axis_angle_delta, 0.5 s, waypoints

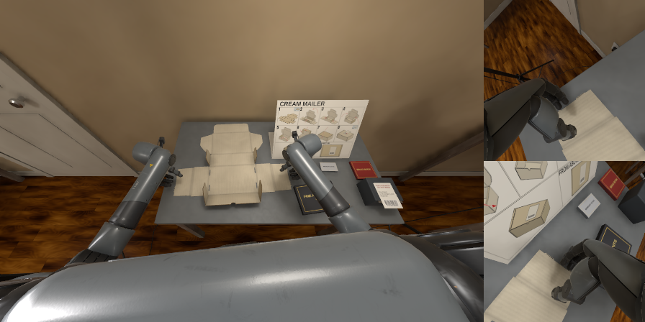R 466 -266 838, 1 55 -84, -4 -84 -55, 48, tips 17 14 124, 26 78 125, 6 79 125, -15 79 121. L 489 272 839, -3 -54 -84, -3 -84 54, 45, tips 17 -16 124, 26 -79 125, 6 -78 125, -15 -78 121. Base. Head -6 58. Camera 118 -7 1523, 53 -5 -85, -10 -99 0

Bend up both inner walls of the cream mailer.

right position: 0.1 -0.3 -0.1; rotation: -0.85 -0.51 0.15 0.2; gripper: 5.2; thumb: 0.0 -0.2 0.0; index: 0.1 0.2 0.0; middle: 0.0 0.2 0.0; ring: -0.1 0.2 0.0
left position: 0.1 0.2 -0.2; rotation: -0.29 0.06 0.95 0.4; gripper: 5.2; thumb: 0.0 0.4 0.0; index: 0.1 -0.3 0.0; middle: 0.0 -0.3 0.0; ring: -0.1 -0.3 0.0
base: 0.0 0.0 0.0
